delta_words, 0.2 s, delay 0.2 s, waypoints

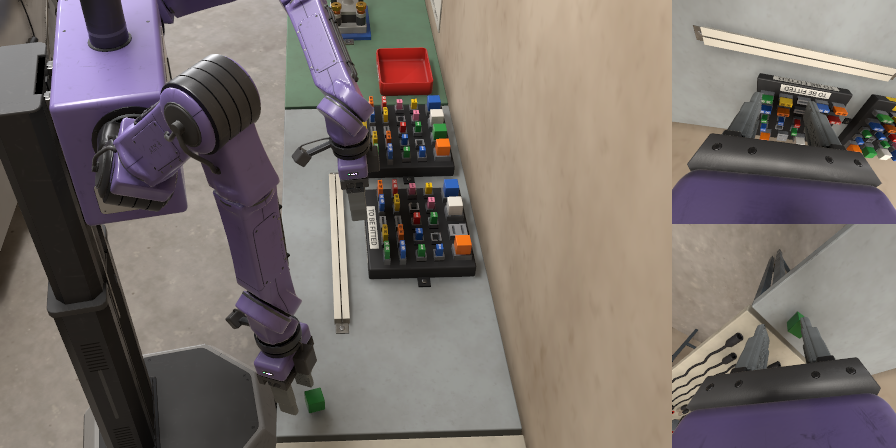R -71 1062 704, 15 99 -7, 41 0 91, 46. L 33 974 1057, 11 99 0, -3 0 100, 60. Base. Camera 1987, -1 70 72, 100 1 0

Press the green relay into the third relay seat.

R right 2 up 1 cw 13 L left 55 up 12 away 30 tipleft 6 B500500500
